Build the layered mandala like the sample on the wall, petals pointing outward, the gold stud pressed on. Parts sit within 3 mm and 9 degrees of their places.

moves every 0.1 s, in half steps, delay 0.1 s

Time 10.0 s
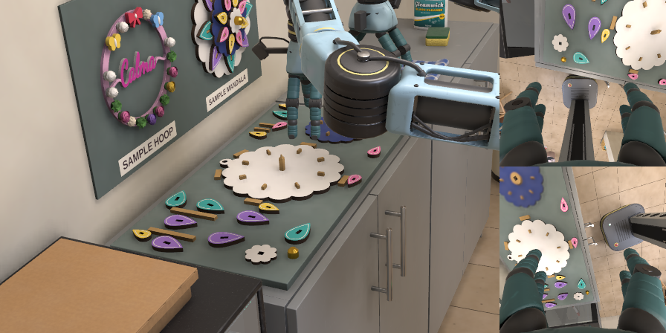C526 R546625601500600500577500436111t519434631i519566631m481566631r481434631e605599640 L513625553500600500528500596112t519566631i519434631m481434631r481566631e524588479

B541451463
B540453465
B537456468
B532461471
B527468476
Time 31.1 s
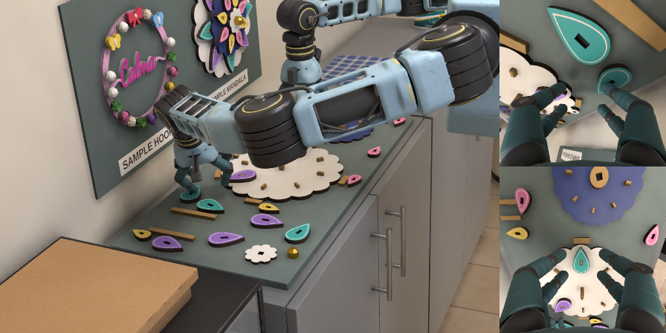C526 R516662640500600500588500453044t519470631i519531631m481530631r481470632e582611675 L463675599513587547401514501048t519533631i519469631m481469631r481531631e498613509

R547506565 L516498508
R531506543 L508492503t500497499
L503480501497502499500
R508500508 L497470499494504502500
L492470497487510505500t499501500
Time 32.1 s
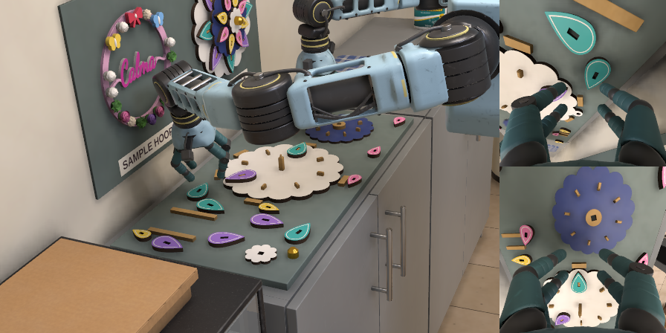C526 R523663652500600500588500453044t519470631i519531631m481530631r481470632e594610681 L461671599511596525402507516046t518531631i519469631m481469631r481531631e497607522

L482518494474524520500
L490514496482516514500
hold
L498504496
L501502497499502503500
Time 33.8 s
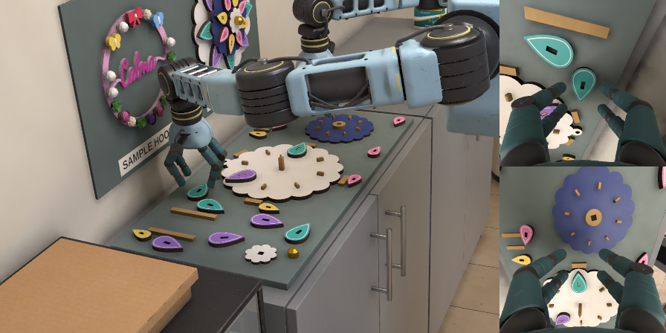C526 R523663651500600500588500453044t519470631i519531631m481530631r481470632e594610681 L458674598504599512403501526046t518531631i519469631m481469631r481531631e498606528

L522486475503438488500
L531486465508418484500
L537488458510406483500
L538492456513406484500
L536496457513412486500
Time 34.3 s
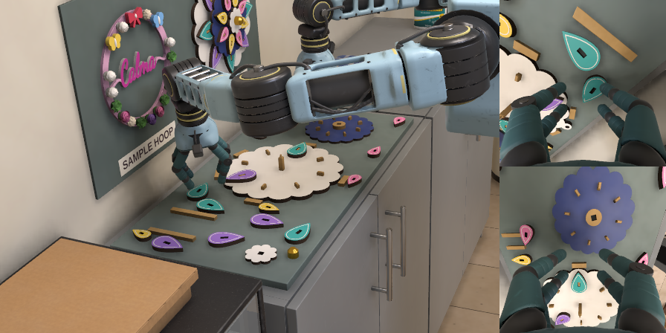C526 R523663651500600500588500453044t519470631i519531631m481530631r481470632e594610681 L462672594505598518401508485046t518531631i519469631m481469631r481531631e496606517

L527498467512432488500
R502500499 L519498477510454492500
L512498488
hold
hold
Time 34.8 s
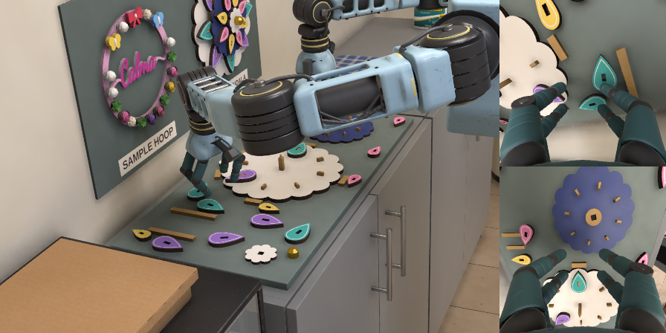C526 R523663651500600500588500453044t519470631i519531631m481530631r481470632e594610681 L467671588502596527419517444046t518531631i519469631m481469631r481531631e497606503

hold
hold
L502502499
L500508500
L500516500
L502522499
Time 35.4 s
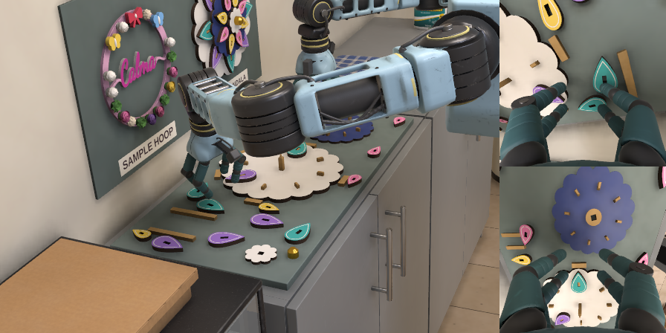C526 R523663651500600500588500453044t519470631i519531631m481530631r481470632e594610681 L467673588502596527419517444046t518531631i519469631m481469631r481531631e497607504

L502522499
L504518498
L510510498
L519504499
L535500501
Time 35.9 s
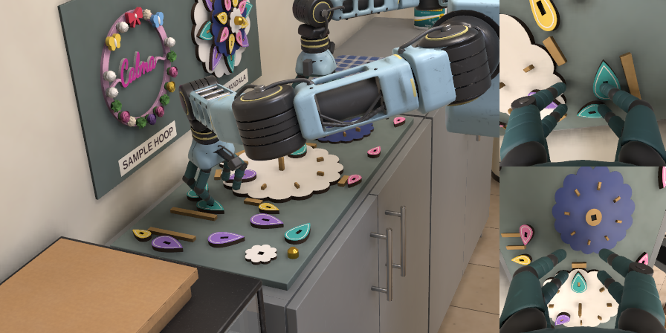C526 R523663651500600500588500453044t519470631i519531631m481530631r481470632e594610681 L468676588502596527419517444046t518531631i519469631m481469631r481531631e497608504

L546500500
L544500501t501499501e500492494
L533500501e499494498
L520496500
L511492500t501498500
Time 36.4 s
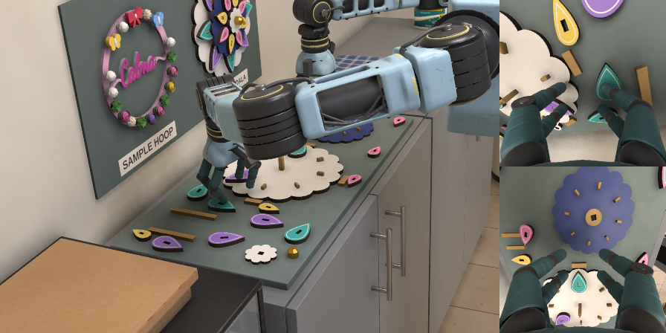C526 R523663651500600500588500453044t519470631i519531631m481530631r481470632e594610681 L475676588501596527419517444047t519532632i519469631m481469631r481531631e497607502

L499482498496498500500
L488472497487498501500
L468482492472498501500
L454496489460498502500t499501500
L454508489460498502500
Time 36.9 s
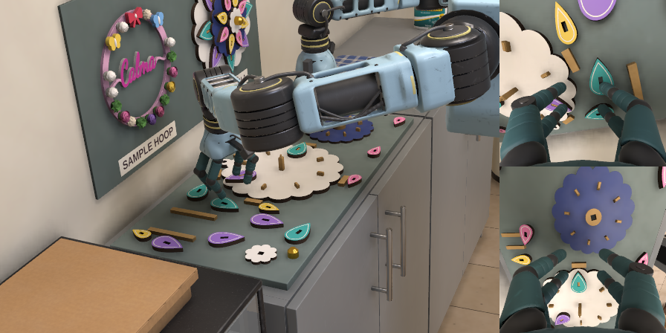C526 R523663651500600500588500453044t519470631i519531631m481530631r481470632e594610681 L471673587501599515420510441046t519531631i519469631m481469631r481531631e496605508

L464510491467498503500
L480508493
hold
L498500496496500502500
hold
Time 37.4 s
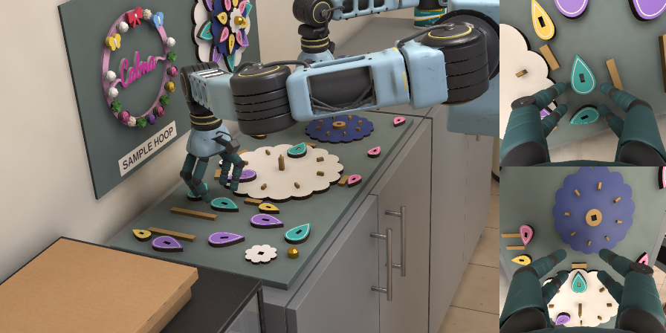C526 R523663651500600500588500453044t519470631i519531631m481530631r481470632e594610681 L466675586500600500420500440046t518531631i519469631m481469631r481531631e496604516

hold
hold
L502504499500498500500
L501510497
L501520497501498502500
L501528497
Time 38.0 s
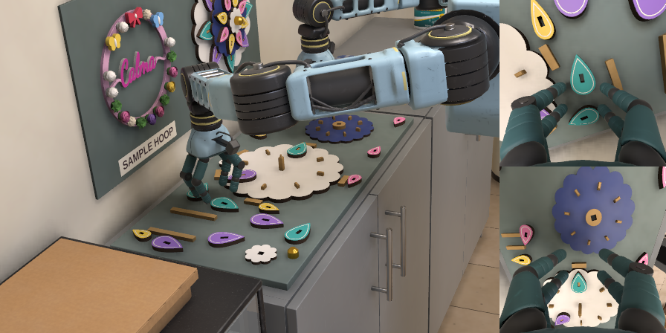C526 R523663651500600500588500453044t519470631i519531631m481530631r481470632e594610681 L466676586500600500420500440046t518531631i519469631m481469631r481531631e496605517

L502528499
L502522499t500494500i500505500m500505500r500495500
Lt500489500
Lt500494500i500505500m500505500r500494500
Lt500494500i500505500m500506500r500494500
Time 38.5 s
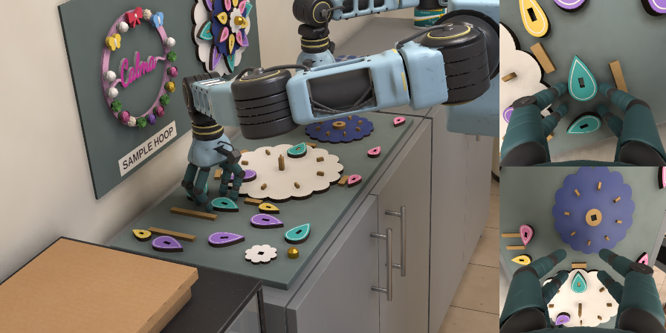C526 R523663651500600500588500453044t519470631i519531631m481530631r481470632e594610681 L466680586499600500421500439040t518528632i519471631m481471631r481528631e496606517

Lt500498500i500501500m500506500r500494500
Lm500506500
Lt500495499i500505499m500503499r500497499
Lt500493498i500508498m500504498r500495498
hold
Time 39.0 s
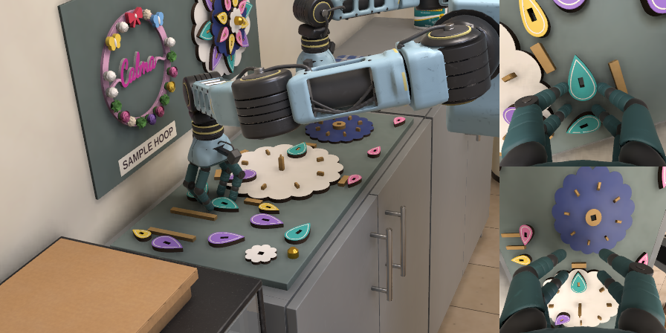C526 R523663651500600500588500453044t519470631i519531631m481530631r481470632e594610681 L466680586499600500420499439037t518526632i519473631m481477631r481521631e496606517

L502498499m500505499r500496499
L504490498
L506472500500504500500
L512456503500514500500
L528456514500538500500
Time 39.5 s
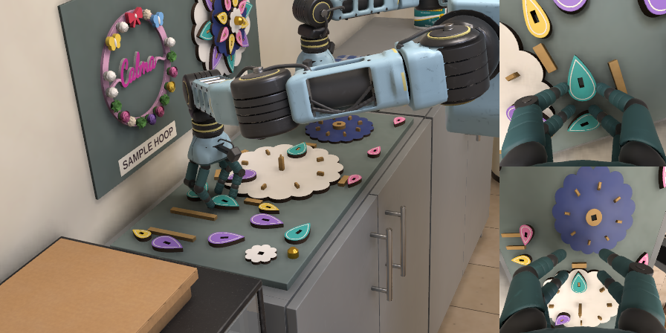C526 R523663651500600500588500453044t519470631i519531631m481530631r481470632e594610681 L467677586499600500419499441036t518525631i519473631m481482630r481517630e496605517

L548466526500564500500
L567480535500588500500
L579490538499606498500
L585496538499616498500
L587500537499618498500
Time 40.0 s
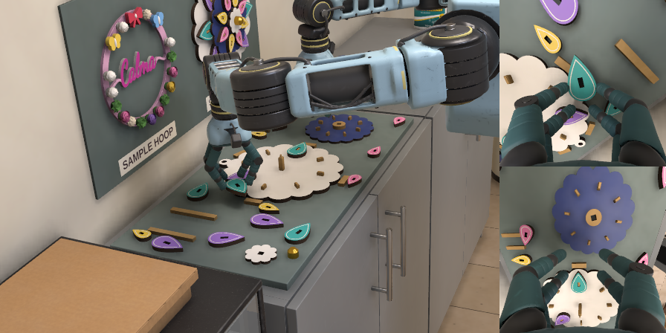C526 R523663651500600500588500453044t519470631i519531631m481530631r481470632e594610681 L479672593500600500400500497036t518525631i519473631m481482630r481517630e496603519

L583504532500614500500
L576506527500602500500
L558506519500578500500
L537504510500550500500e502498514
L519502505500526500500e501494513
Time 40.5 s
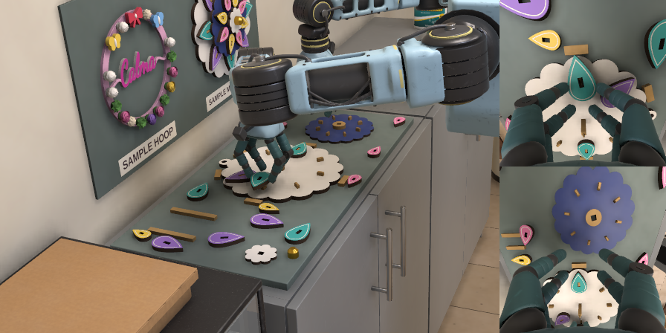C526 R523663651500600500588500453044t519470631i519531631m481530631r481470632e594610681 L493674598499600500419500558036t518525631i519473631m481482630r481517630e496603523

hold
hold
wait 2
L501502497501502497500
L502504499
L502508499
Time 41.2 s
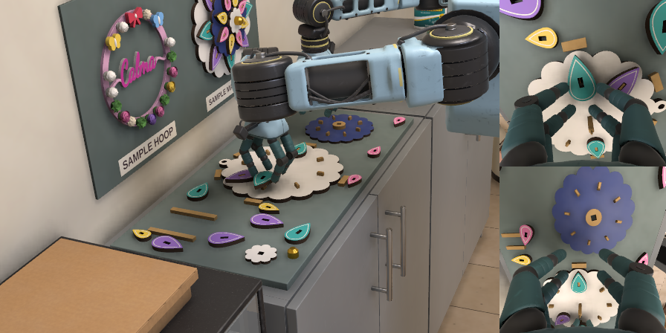C526 R523663651500600500588500453044t519470631i519531631m481530631r481470632e594610681 L494674599500600500422500563036t518525631i519473631m481482630r481517630e496603524

L502512499
L501516497
L501516497
L501514497
Lt500496499i500506499
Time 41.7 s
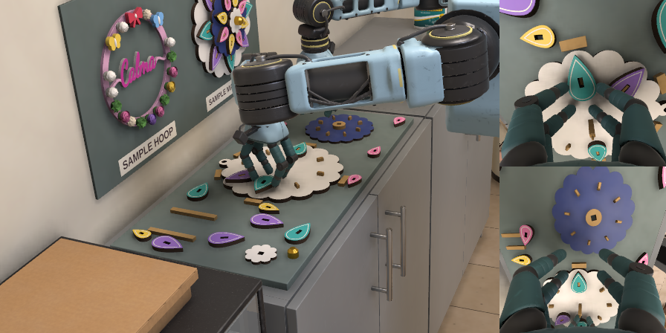C526 R523663651500600500588500453044t519470631i519531631m481530631r481470632e594610681 L494677599501600500422500563036t518525631i519473631m481482630r481517630e497604524

Lt500499500i500502500
L502502499t500501500i500499500m500499500r500501500
Lt500504500i500497500m500496500r500504500
Lt500506500i500495500m500494500r500506500
Lt500507500i500494500m500490501r500511501
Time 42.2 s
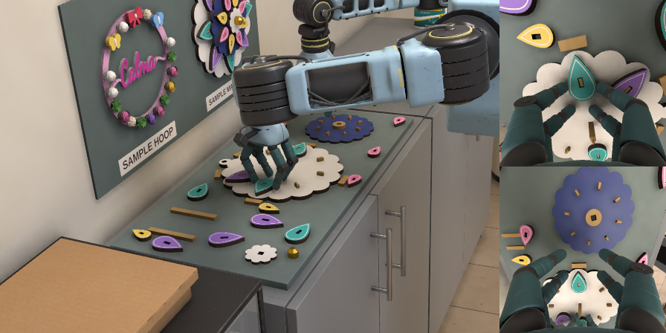C526 R523663651500600500588500453044t519470631i519531631m481530631r481470632e594610681 L494678599500600500422500563039t518527631i519471631m481480630r481518630e497605524

Lt500506500i500494500m500491501r500510501
Lt500505500i500494500r500508501
L501500497
L501496497m500498500
L500490496500502500500t500499500i500502500m500501500r500499500
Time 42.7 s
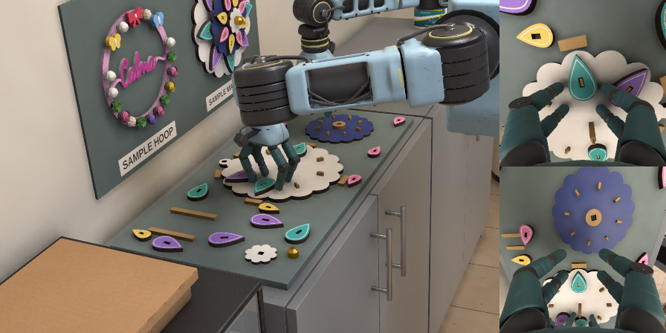C526 R523663651500600500588500453044t519470631i519531631m481530631r481470632e594610681 L494678599500600500422500563053t518533631i519465631m481471631r481529631e497605524

L499478492500504500500t500495499i500508499m500505499r500495499
L496468480500510500500r500496499
L484468451500528500500r500496499
L471476417500546500500t500501501i500500501m500495501r500505501
L459486381500564500500i500498501
